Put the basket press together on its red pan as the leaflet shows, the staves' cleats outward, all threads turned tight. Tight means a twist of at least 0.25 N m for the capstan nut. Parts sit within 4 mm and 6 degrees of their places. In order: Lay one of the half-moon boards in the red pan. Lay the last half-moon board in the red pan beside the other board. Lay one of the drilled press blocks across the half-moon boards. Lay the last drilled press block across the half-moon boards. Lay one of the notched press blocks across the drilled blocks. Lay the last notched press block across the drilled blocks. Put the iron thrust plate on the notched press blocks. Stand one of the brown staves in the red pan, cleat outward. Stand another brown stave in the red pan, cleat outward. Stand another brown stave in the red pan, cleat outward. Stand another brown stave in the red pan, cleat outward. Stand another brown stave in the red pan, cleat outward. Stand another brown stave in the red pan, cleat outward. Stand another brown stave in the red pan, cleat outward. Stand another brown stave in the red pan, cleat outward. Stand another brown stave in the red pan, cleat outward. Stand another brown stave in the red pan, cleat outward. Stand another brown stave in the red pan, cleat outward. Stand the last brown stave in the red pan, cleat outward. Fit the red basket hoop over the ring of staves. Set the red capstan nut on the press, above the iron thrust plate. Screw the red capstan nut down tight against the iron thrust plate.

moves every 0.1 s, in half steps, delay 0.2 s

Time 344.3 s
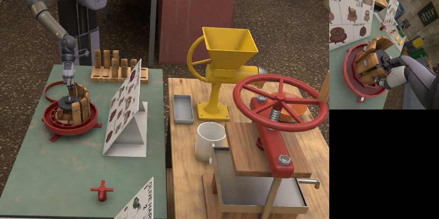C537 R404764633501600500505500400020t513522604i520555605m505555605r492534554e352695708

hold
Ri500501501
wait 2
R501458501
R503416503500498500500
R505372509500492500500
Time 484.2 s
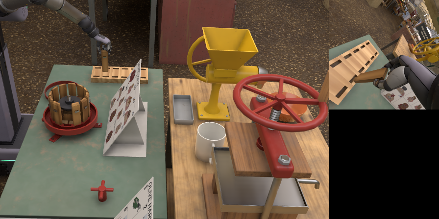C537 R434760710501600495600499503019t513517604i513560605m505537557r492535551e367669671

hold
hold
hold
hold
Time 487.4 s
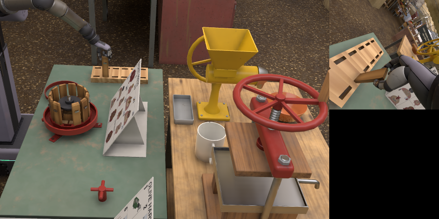C537 R434771712502600492600499505019t512517604i513560605m505537557r492535551e372677674

hold
hold
hold
R497510503
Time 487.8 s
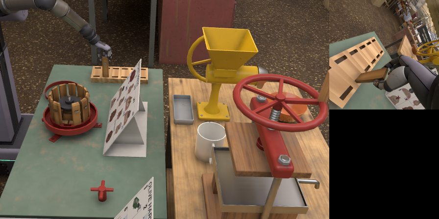C537 R434772712502599489600499505019t512517604i513560605m505537557r492535551e373677675

R499520501
R499520501
Rt500503500i500497499
Rt500501500i500499500
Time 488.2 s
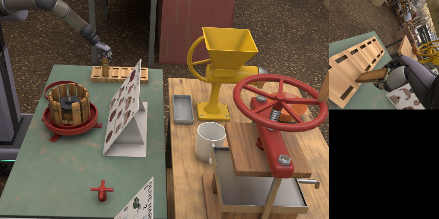C537 R434774712502599489600499505019t512517604i513560605m505537557r492535551e373679676

Rt500499500i500501500
Rt500498500i500503500
Rt500497500i500504500
Rt500496500i500505500
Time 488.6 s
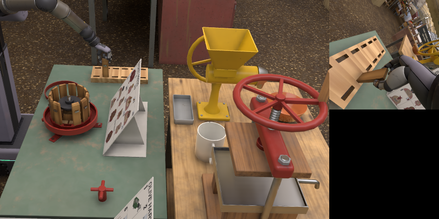C537 R434775712502599489600499505020t512516604i512561605m505537557r492535551e374679676

Rt500495500i500505500m500500502r500499502
Rt500498500m500500503r500499503
Rt501499500m500500504r500499503
Rr500500503
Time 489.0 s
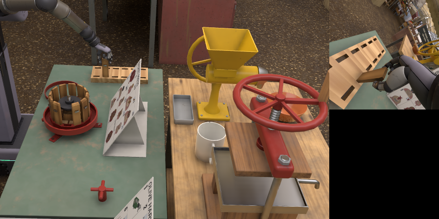C537 R434775712502599489600499505027t512511604i512566605m505537558r492534552e374679676

Rm500500502
hold
hold
R497476503
R497454503
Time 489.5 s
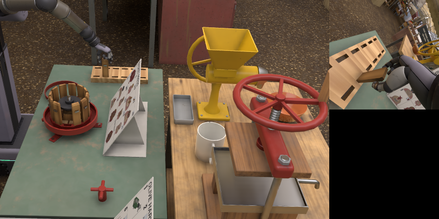C537 R434775712502599489600499505028t513511604i512567605m505537562r492534555e374679676

R499436501
R497436503
R499452501
hold
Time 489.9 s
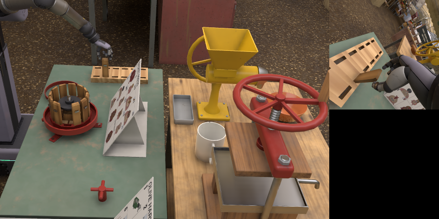C537 R434767712502599489600499505028t513511604i512567605m505537562r492534556e371673675

hold
hold
hold
hold
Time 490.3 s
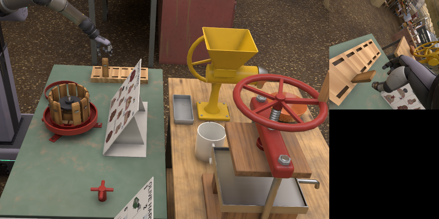C537 R434764712502599489600499505028t513511604i512567605m505537562r492534556e370671675

Rt500498501i501503501m500500504
Rt500491501i503511501m499503519
Rt500484500i504514500m499523536
Rt500482498i505517498m500544537
Rt500486498i505512498m501545524
Rm501534508
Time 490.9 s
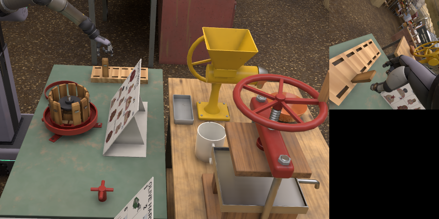C537 R434764712502599489600499505050t513500605i516579606m504546591r492534556e370671675

Rm501517500
hold
hold
hold
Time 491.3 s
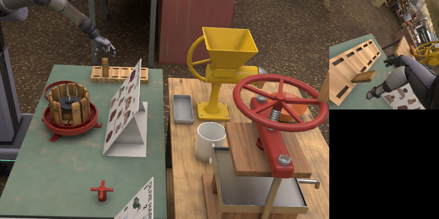C537 R434764712502599489600499505080t512489603i520589604m505588606r492534556e370671675

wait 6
R498482504500506500500t500510501i500492501m500491500
R500468503501518499500t500514501i500488501m500487500
R500468503503550500500t500515501i500486501m500487500
R499482501506582500500t500513500i500488500m500488500
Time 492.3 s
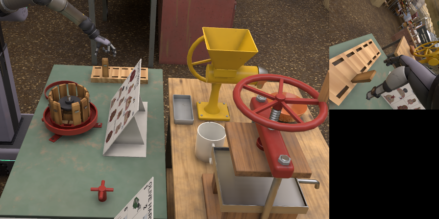C537 R434763712501599489600499503078t513494604i520584605m505585605r492534556e370670675

R500498503507606499500t500513500i500488500m500488500
R499508501507620496500t500513500i500489500m500488500e534526564
R497508503506624495500t500512500i500488500m500488500e535536565
R496506501506626495500t500501500i500499500m500499500e531540564
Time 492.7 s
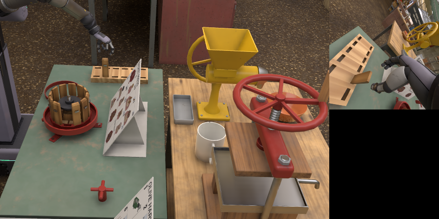C537 R434761712497600493591500459045t513511604i520568605m505569605r492534556e373671683

R494506503505626493500t500503500i500498500m500499500r500500498
R496508504505620493500t500503500i500496500m500495500r500499500
R496520504502596493500t500503499i500496499m500496499r500500499e522552548
R496530504500566494500t500502500i500497500m500498500r500500501
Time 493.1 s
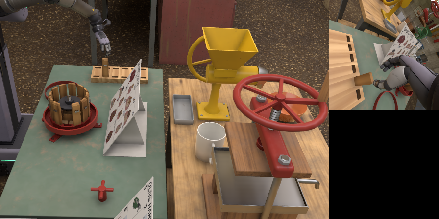C537 R434762712498600499541500409033t512517605i520563606m505564605r492534555e378677693

R497528503500536497500t500502500i500498500m500499500
Rt500503500i500498500r500500499
Rt500501500i500499500m500499500r500500501
Rt500504500i500498500m500498500r500500499
